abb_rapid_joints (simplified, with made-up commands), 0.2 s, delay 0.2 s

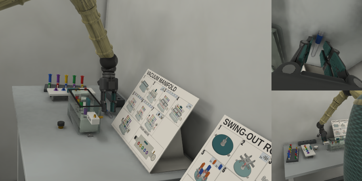R joints 119 4 17 86 -45 -49 -41, 818 -174 33, -5 -27 -96, 99 -14 -1, 32. Torso joints 698. Camera 124 -1520 576, 51 82 -28, 86 -50 10
MoveAbsJ [118.9,4.1,17.3,86.4,-45.4,-48.9,-41.1], v10, fine, tool0;
g_MoveTo 31.7;
Set_torso [697.9];

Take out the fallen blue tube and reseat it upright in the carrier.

MoveAbsJ [116.5,-7.0,12.7,80.9,-47.3,-60.8,-35.6], v300, fine, tool0;
Set_torso [698.7];
